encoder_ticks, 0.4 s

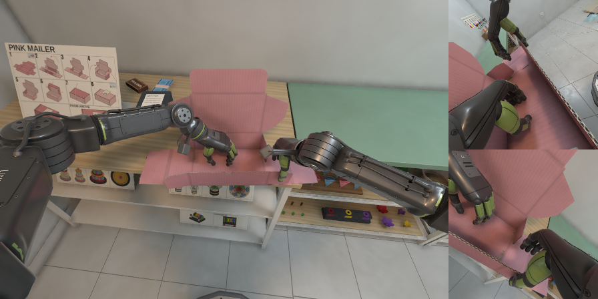R joints 59 40 -73 110 34 -71 63, 509 -109 60, 3 6 -100, 99 14 4, 61, tips 15 2 125, 21 78 125, 4 79 125, -13 79 122, -28 81 109. L joints 77 31 -97 74 114 -45 -53, 532 76 17, 0 -2 -100, -17 99 -2, 35, tips 15 -26 123, 20 -75 125, 4 -76 125, -12 -79 122, -28 -81 109. Torso joints 424. Base. Head 7 48. Camera 99 8 571, 66 8 -75, 12 -99 0
2721,2501,1219,3295,2440,1237,2761,61,15,2,125,21,78,125,4,79,125,-13,79,122,-28,81,109,2921,2406,944,2888,3340,1532,1448,35,15,-26,123,20,-75,125,4,-76,125,-12,-79,122,-28,-81,109,424,0,0,2048,2126,2596

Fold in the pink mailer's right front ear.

2721,2498,1218,3292,2440,1236,2762,49,15,12,125,21,70,124,4,75,124,-13,72,122,-28,73,110,2909,2405,938,2882,3337,1534,1442,44,15,-18,124,21,-77,126,4,-78,125,-12,-79,122,-28,-81,109,424,0,0,2048,2126,2596
